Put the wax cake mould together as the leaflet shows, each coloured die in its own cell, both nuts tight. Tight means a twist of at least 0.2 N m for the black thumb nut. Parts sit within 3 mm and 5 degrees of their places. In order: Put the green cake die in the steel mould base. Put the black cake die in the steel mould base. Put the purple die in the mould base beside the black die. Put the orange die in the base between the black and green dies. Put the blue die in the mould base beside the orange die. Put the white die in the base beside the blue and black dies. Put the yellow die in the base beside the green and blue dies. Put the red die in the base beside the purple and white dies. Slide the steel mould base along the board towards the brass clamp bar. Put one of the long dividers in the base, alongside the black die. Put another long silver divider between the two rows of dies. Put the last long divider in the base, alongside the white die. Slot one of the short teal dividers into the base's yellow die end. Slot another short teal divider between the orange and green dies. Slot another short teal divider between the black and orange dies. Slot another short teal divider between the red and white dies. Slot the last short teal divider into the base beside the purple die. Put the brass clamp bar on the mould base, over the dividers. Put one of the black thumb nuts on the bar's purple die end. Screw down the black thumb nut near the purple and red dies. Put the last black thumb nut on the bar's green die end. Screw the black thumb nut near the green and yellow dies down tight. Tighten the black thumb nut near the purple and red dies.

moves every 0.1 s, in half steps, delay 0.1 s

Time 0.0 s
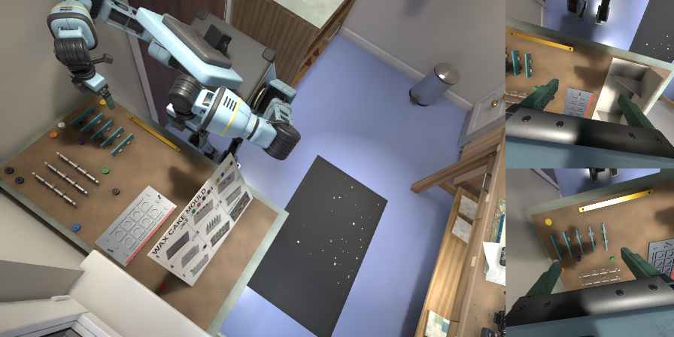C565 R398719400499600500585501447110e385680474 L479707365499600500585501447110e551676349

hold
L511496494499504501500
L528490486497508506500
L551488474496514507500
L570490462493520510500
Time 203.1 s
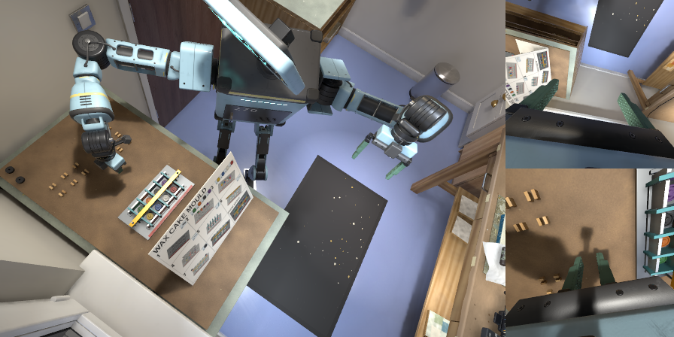C565 R409764353500600500584500446026e398689425 L621676333482594471585500448110e677680379

B482472500
B485475500
B488479500
B490484500
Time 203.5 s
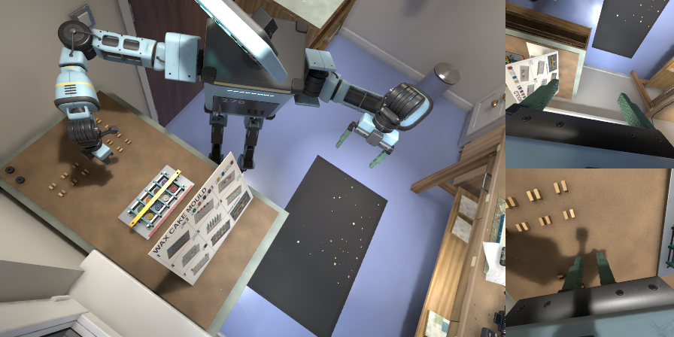C565 R397764361500600500584500446026e386688434 L609676341482594471585500448110e665680387

B493489500
B496494500
hold
hold
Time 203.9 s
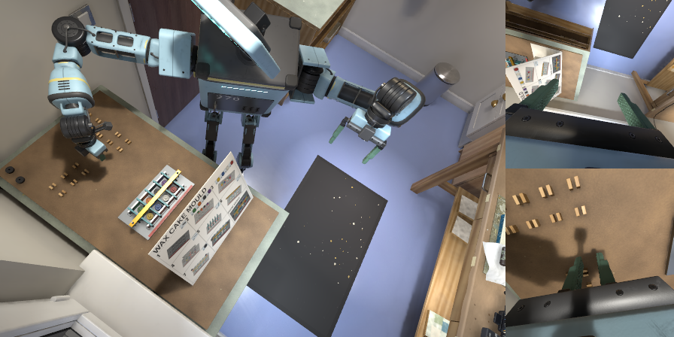C565 R393764364500600500584500446026e380688437 L605676344483594471585500448110e659680391

R477500490497502503520
R449500481495506506500
R424500474493508507500
R408500468489508509500
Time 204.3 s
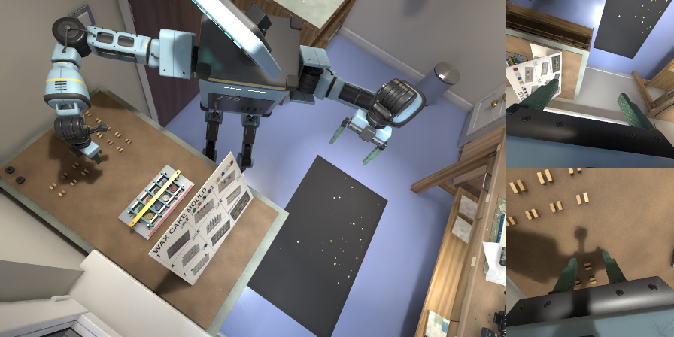C565 R386764361497600498583501444046e380689437 L606676343482594471585500448110e660680390

R402498465488510511500
R400498464489510512500
R398498464488510511500
R398500464488510511500
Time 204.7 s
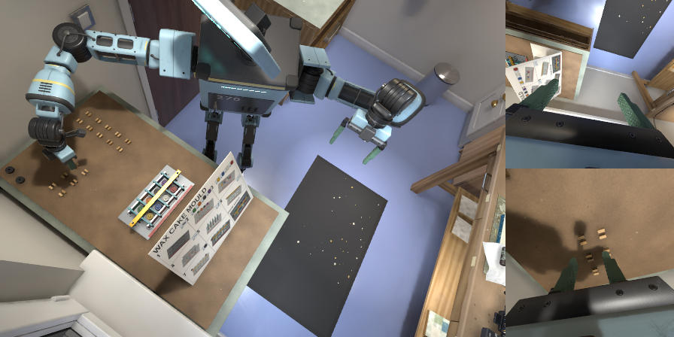C565 R364764353489599490578502438046e380692434 L606676343482594471585500448110e660680391

R398500464486512512500
R399502463486512512500
R397502461486510512500
R399508463488510511500
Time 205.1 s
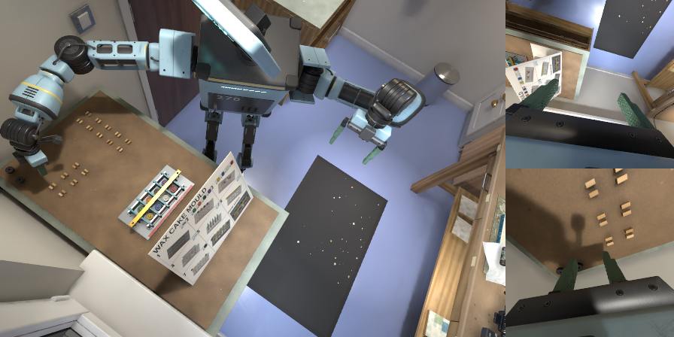C565 R342764345481597482573502431046e380699428 L606676343482594471585500448110e660680391

R405516465486510509500
R415526469488508508500
R441530479493506507500
R468530487495502506500
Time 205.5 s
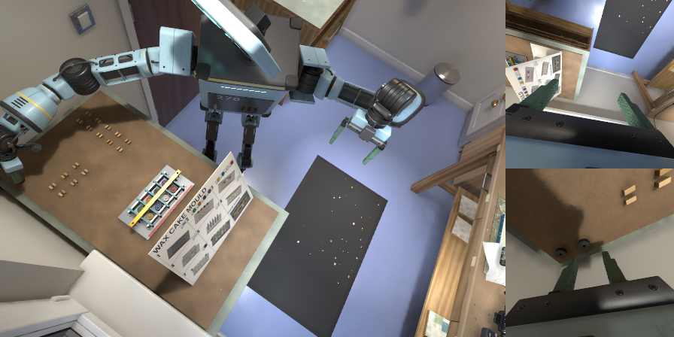C565 R323768339475594476568500427046e384709414 L606676343482594471585500448110e660680391

R487516494
R496506499
hold
hold
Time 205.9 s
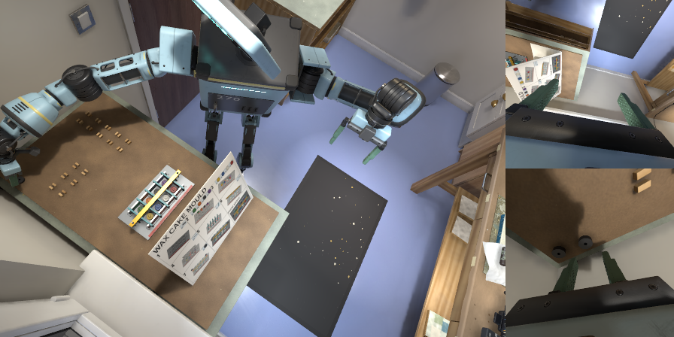C565 R320771338473593474568500427046e386712409 L606676343482594471585500448110e660680391

hold
hold
hold
R490498508500508503500
R481498515497514506500
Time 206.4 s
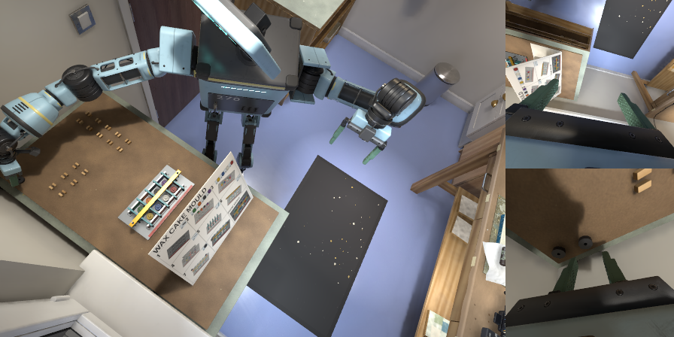C565 R320771338472593475567500426046e386712410 L606676343482594471585500448110e660680391

R470498524495518509500
R463498529493522510500
R463498529492524509500
R465500527493522507500
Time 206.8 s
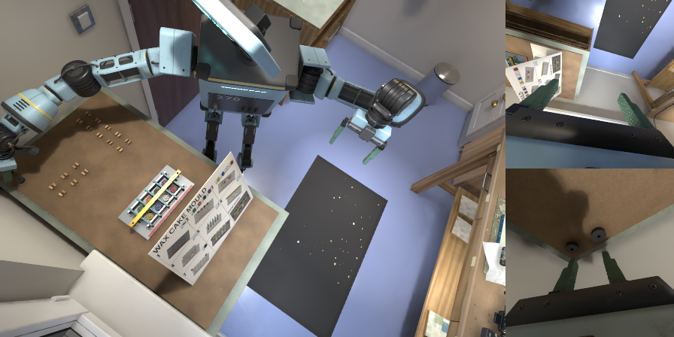C565 R313771343462589476556501417046e384711413 L606676343482594471585500448110e660680391

R473500521496516507500
R482500514497510506500
R492500506497506503500
R497500503
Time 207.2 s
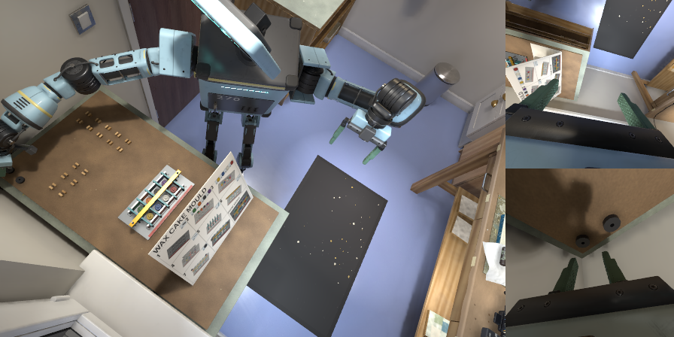C565 R308771347456587477546500411046e384710416 L606676343482594471585500448110e660680391

hold
hold
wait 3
R500504503500504500500
R503508506500510500500
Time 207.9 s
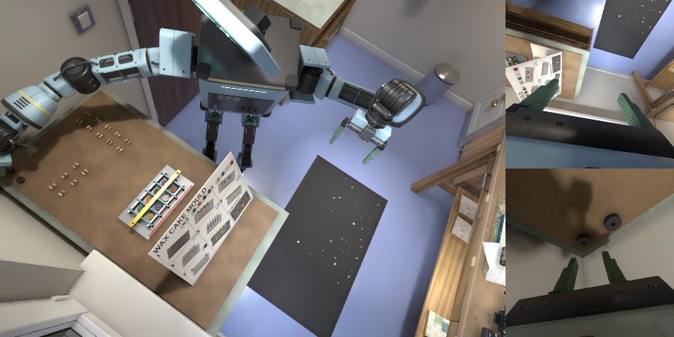C565 R308771347456587477545500411046e383710416 L606676343482594471585500448110e660680391

R505512507500514500500
R503514508500516500500
R505524507500514500500
R503532506500510500500
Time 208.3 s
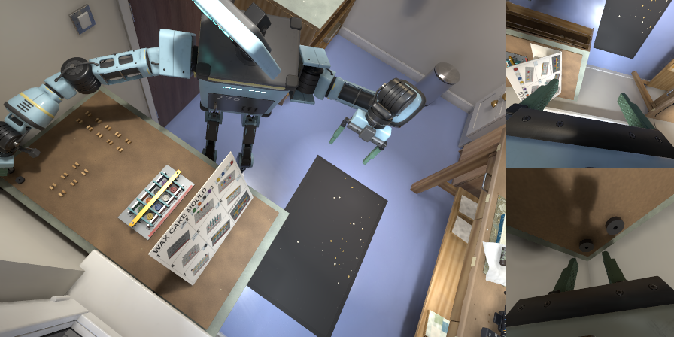C565 R309774349453587482536500407046e383711416 L606676343482594471585500448110e660680391

R500530503500506500500
R499522501
R500514500
hold
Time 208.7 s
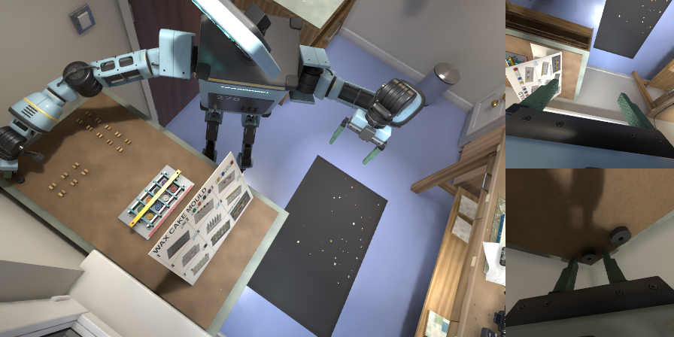C565 R309780349453587484532500405046e384714415 L606676343482594471585500448110e660680391

hold
R500498500500500500469
hold
hold
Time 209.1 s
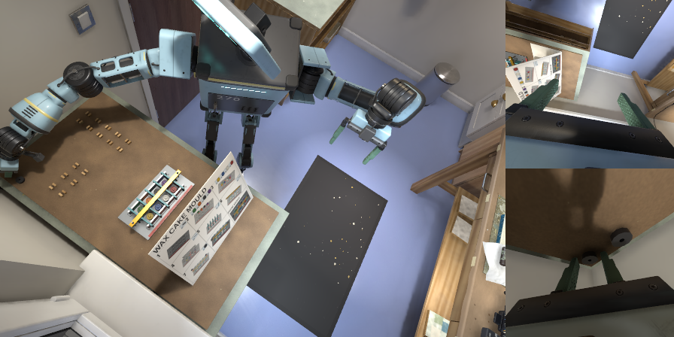C565 R309780349453587484532500405034e384714415 L606676343482594471585500448110e660680391

hold
hold
hold
R503474500
R510448501499504499500
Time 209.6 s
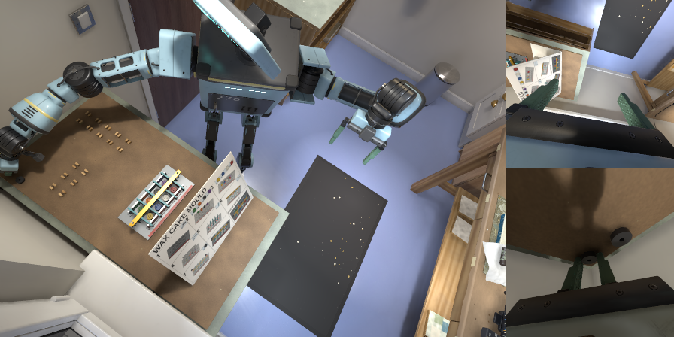C565 R309779349453587484532500405027e384714415 L606676343482594471585500448110e660680391

R533442503497514492500
R561456504495524488500
R575476503495530485500
R580492504493532483500
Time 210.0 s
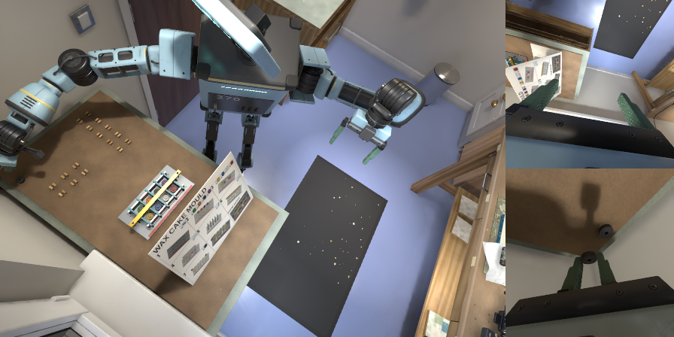C565 R318768350456589487520495402027e382706421 L606676343482594471585500448110e660680391

R581498503493534483500
R581498503496534483500
R581498503498534485500
R581498503496534486500
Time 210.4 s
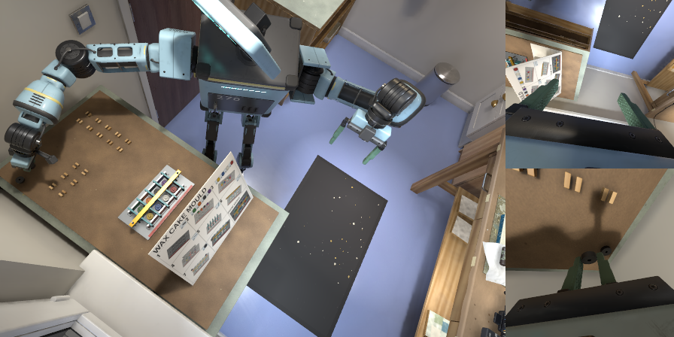C565 R335767351464593493494491401027e381702426 L606676343482594471585500448110e660680391

R580496504496534486500
R580496504498534487500
R581496503501536487500
R581498503501536487500
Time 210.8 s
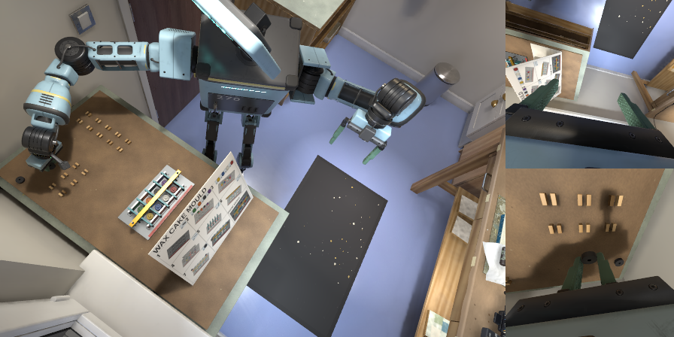C565 R353766352471596500467490406027e380700427 L606676343482594471585500448110e660680391

R578498503499536489500
R580496504501536490500
R580494504502536491500
R580496504502536491500
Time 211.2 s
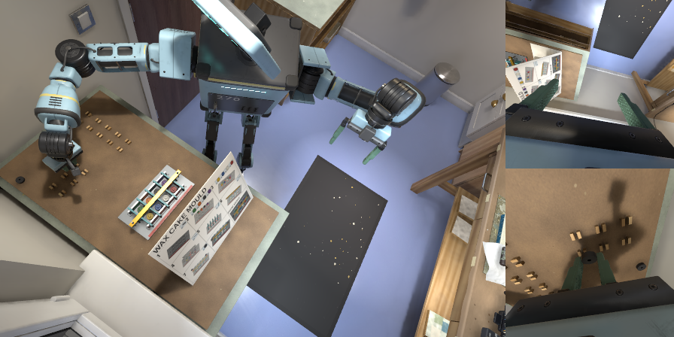C565 R370766353480598507442494419027e381701426 L606676343482594471585500448110e660680391

R581498503504536490500
R579496502505536491500e503510481
R578496503504536493500e504510477
R580494504505536494500
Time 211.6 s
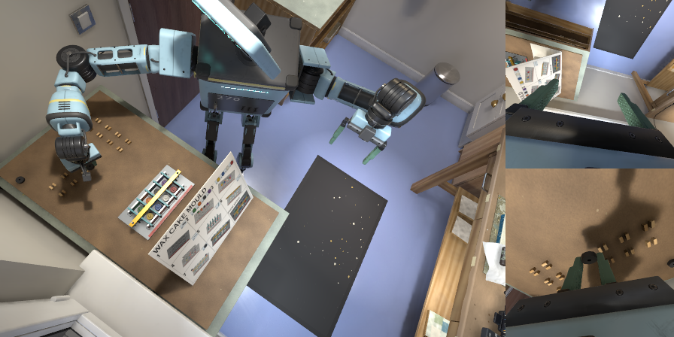C565 R388765353488598513422499437027e381704422 L606676343482594471585500448110e660680390

R581496506508536494500
R578494503507536495500
R578496503507536495500
R580496504510536495500
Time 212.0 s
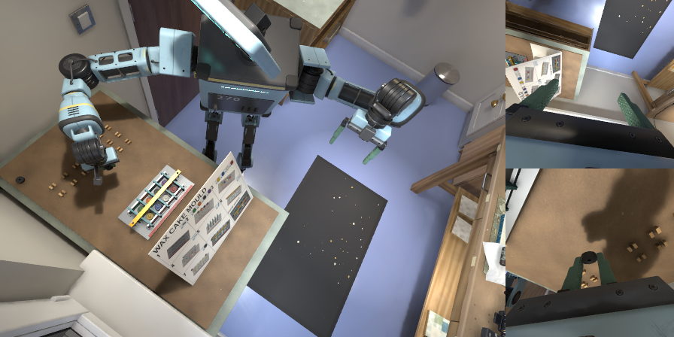C565 R405763354497598520408505461027e383708418 L606676343482594471585500448110e660680390

R580494504510536495500
R581494503510534498500
R581494503510534498500
R580496504513536498500
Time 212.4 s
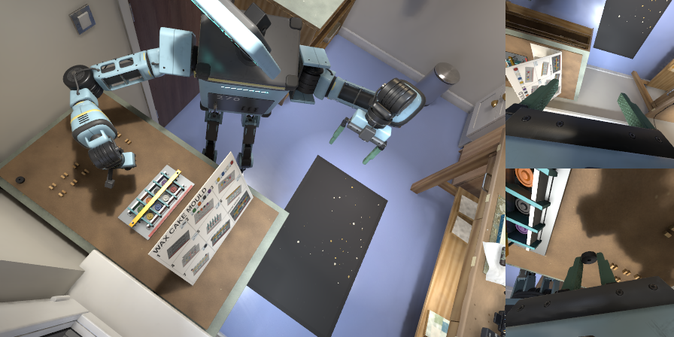C565 R423762355505596526401509487027e386714411 L606676343482594471585500448110e660680390

R578494503513536498500e517510464
R578494503514534499500e515506465
R578494503513534501500e518508462
R580496504514534502500e519506461
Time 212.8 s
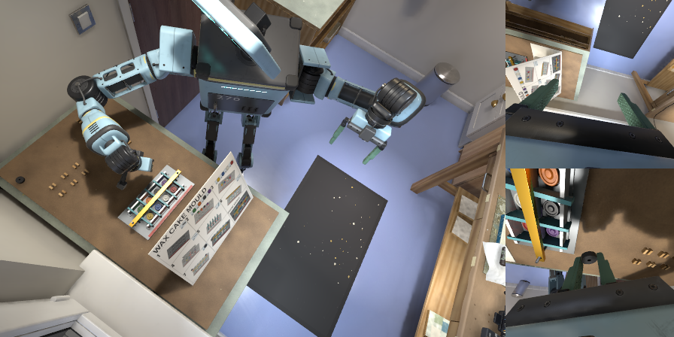C565 R440761356513593533401509514027e389717403 L606676343482594471585500448110e660680391

R580494504516534501500e522508461
R578492503516534501500e526514462
R577494502516534501500
R571494502514530502500
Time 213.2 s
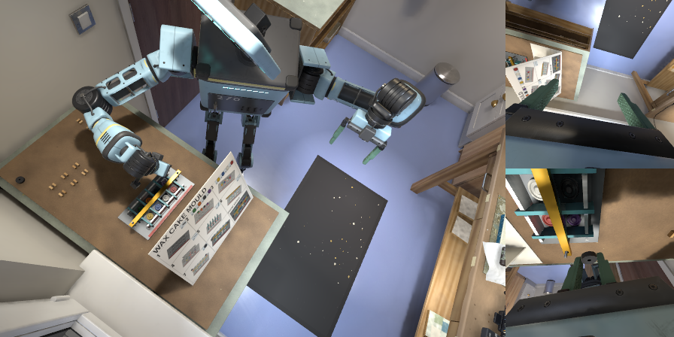C565 R458760357522590539408505539027e394719394 L606676343482594471585500448110e659680390

R555496504513522504500
R538496502509516502500
R518498500
R506500500501502499500
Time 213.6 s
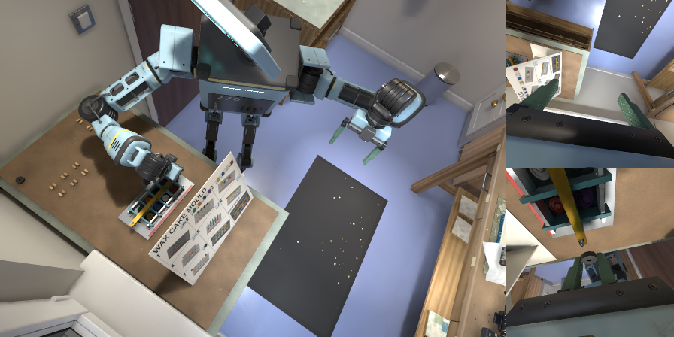C565 R469759357526587542415500553027e400723388 L606676343482594471585500448110e659680390

hold
hold
hold
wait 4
R500504497
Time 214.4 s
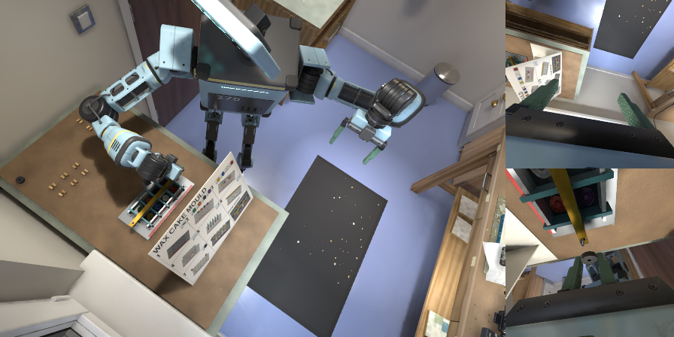C565 R469759357527587542415500553027e400723388 L606676343482594471585500448110e659680390

R501506493
R500508492
R500508492
R500508492
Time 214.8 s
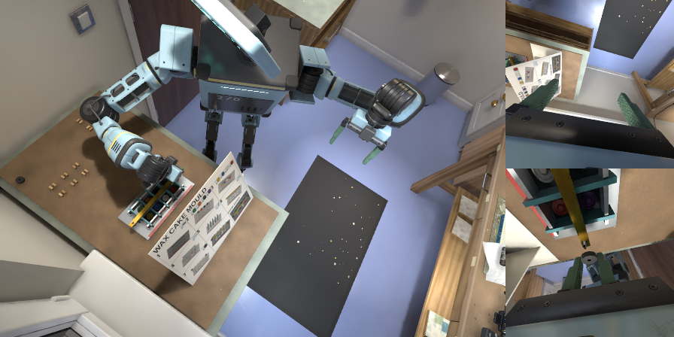C565 R469760356527587542415500553027e400723387 L606676343482594471585500448110e659680390

R501508493
R501508496
R501508499
R500508500
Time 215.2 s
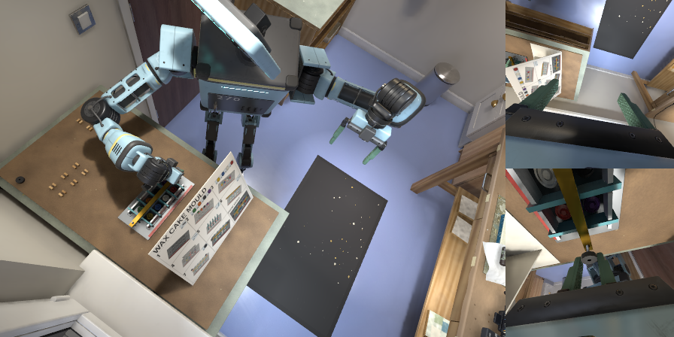C565 R469762355527587542415500553027e401724387 L606676343482594471585500448110e659680390

R500510500
R500512500
R500510500
R500510500
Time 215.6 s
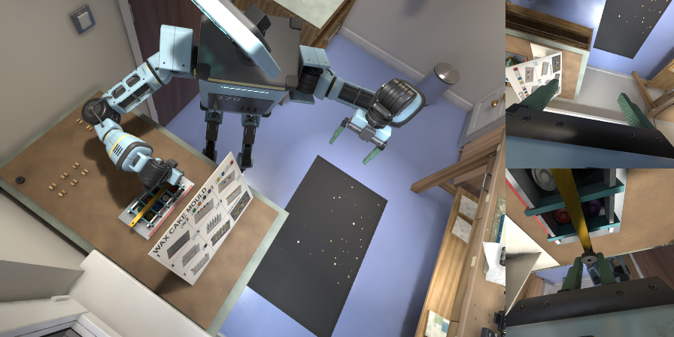C565 R469764355527587542415500553027e401725387 L606676343482594471585500448110e659680390

R500508500
hold
hold
R500502500500500500510
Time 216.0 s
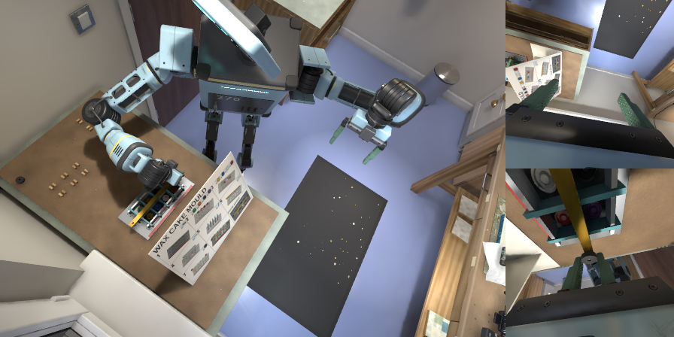C565 R469765354527587542415500553027e401725387 L606676343482594471585500448110e659680390

R500502500500500500507
hold
hold
R500500500499500501500
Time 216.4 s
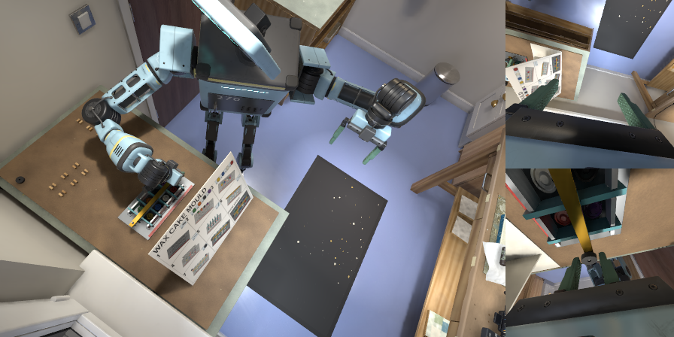C565 R469765354527587542415500553034e401725387 L606676343482594471585500448110e659680390

R500502500492500506500
R499502499485500511500
R499502499477500514500
R499504499471500517500
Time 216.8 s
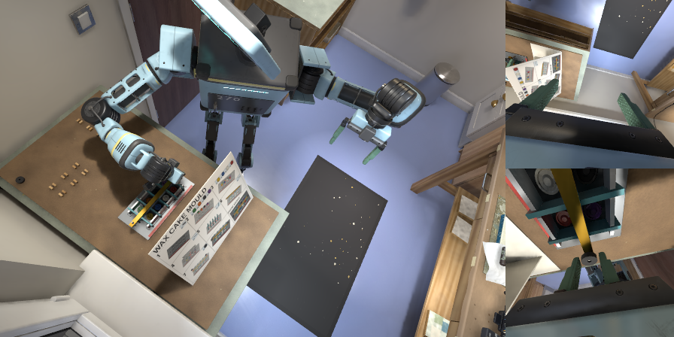C565 R469766354522591535415500553034e401725387 L606676343482594471585500448110e659680390

R497504497470500519500
R497502497471500520500
R498502496473502518500
R498502496475500515500
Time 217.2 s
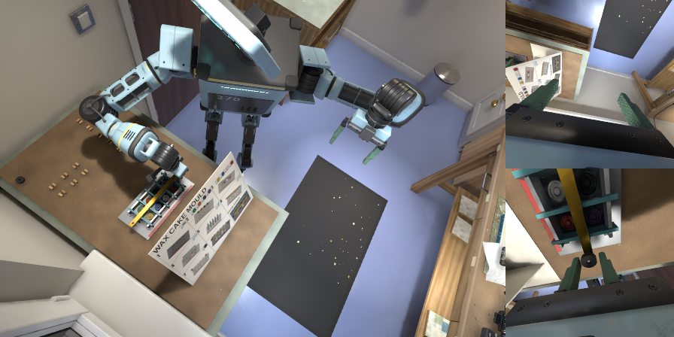C565 R468766354508599513415500553034e400723388 L606676343482594471585500448110e659680390

R497500497481500512500
R499500499486488509500
R500500500494450503500
R500500500500414500500
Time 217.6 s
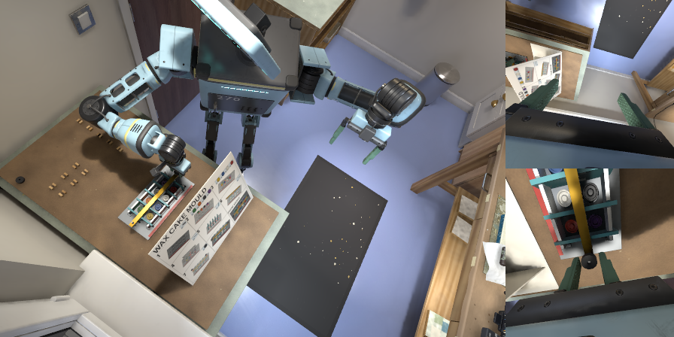C565 R468766353500600500411500546034e400723388 L606676343482594471585500448110e659680390

R500500500500402500500
R500500500499400499500e496484499
R500500500500398497500
R500500500501398499500
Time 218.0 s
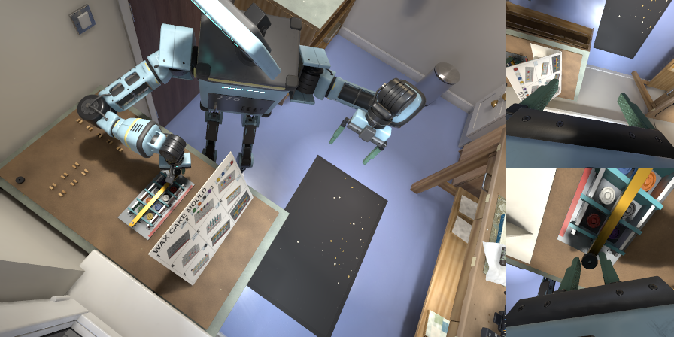C565 R468766353500600500403500475034e399721387 L606676343482594471585500448110e659680390

R500502500500400500500
R500500500499400499500
R500500500499400499500
R500500500500400500500e497486497
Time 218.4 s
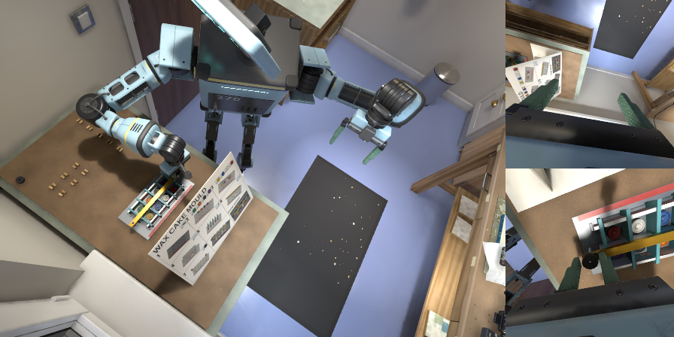C565 R468766353500600500448500415034e399719387 L606676343482594471585500448110e660680390

R500500500500400500500
R500498500500400500500
R500500500501398499500
R500500500501398499500
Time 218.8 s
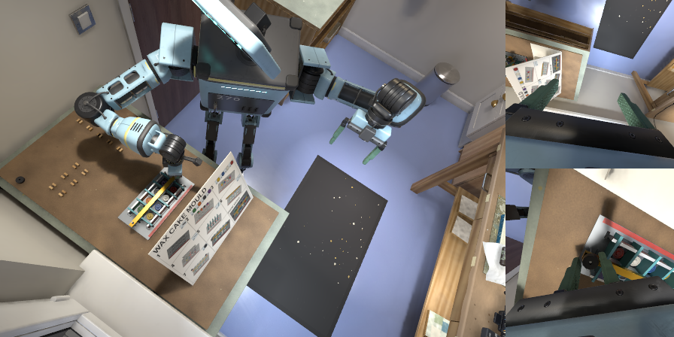C565 R468766353500600500521500402034e399717387 L606676343482594471585500448110e660680391

R500500500500400500500
R500500500499400499500
R500500500499398499500e496486499
R499500501500398500500
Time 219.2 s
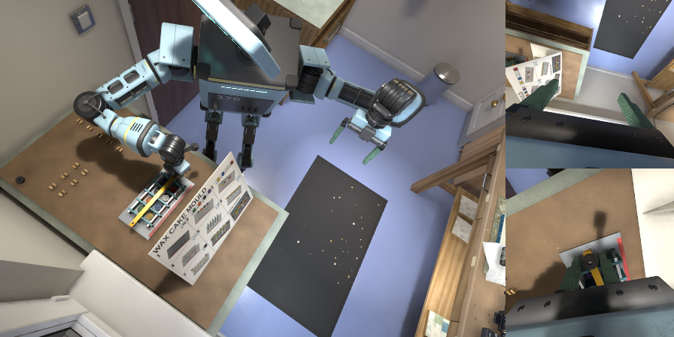C565 R468766353500600500583500443034e398716387 L606676343482594471585500448110e660680391

R500500500500400500500
R500500500500400500500
R500500500500400500500
R500500500501412499500
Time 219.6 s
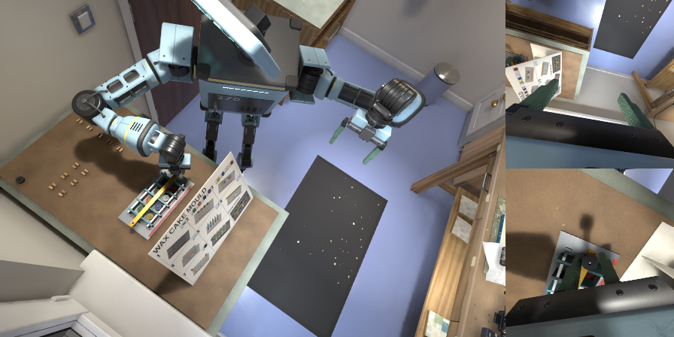C565 R468766353500600500599500516034e398714386 L606676343482594471585500448110e659680390

R500500500500450500500
R500500500500484500500
hold
R500500500500500500481
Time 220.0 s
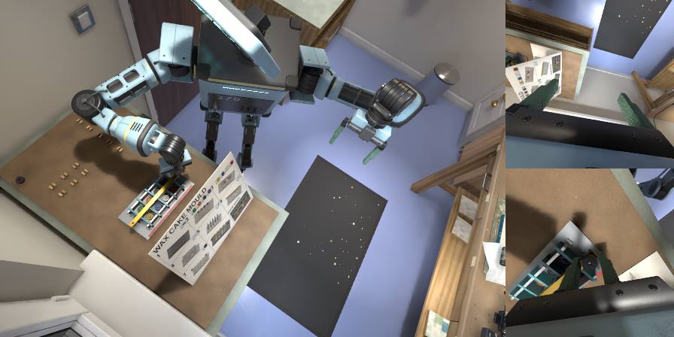C565 R468766353500600500588500547034e398713386 L606676343482594471585500448110e659680390

R500500500
hold
hold
R501500501500514500500
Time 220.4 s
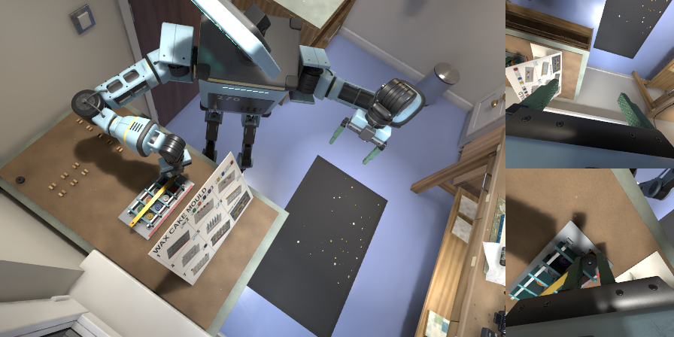C565 R468766353500600500588500547026e398713386 L606676343482594471585500448110e659680390

R500500500500554500500e500498500
R500500500500588500500
R500500500500602500500
R500500500501604501500
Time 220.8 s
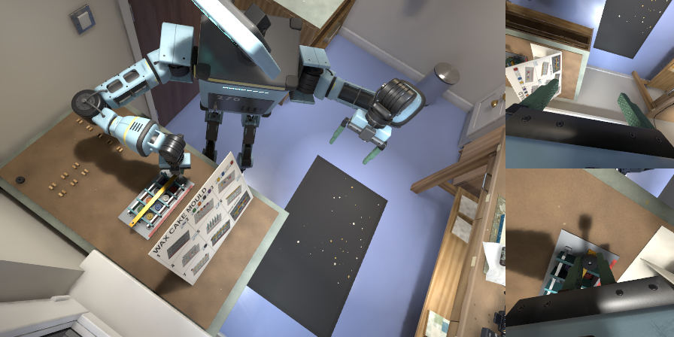C565 R468766353500600500600500502026e398713386 L606676343482594471585500448110e659680390

R500500500501604501500
R500500500501606501500
R500500500500606503500
R499500501500606503500e501502499
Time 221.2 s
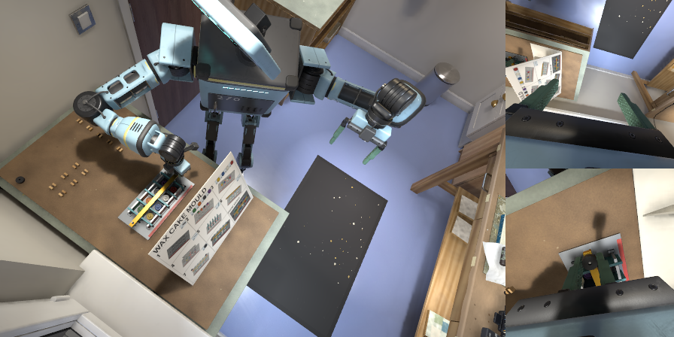C565 R468766353501600500572500430026e398716387 L606676343482594471585500448110e659680390

R499500501501604501500
R499500501501604501500
R499500501501606501500
R497500503501606501500
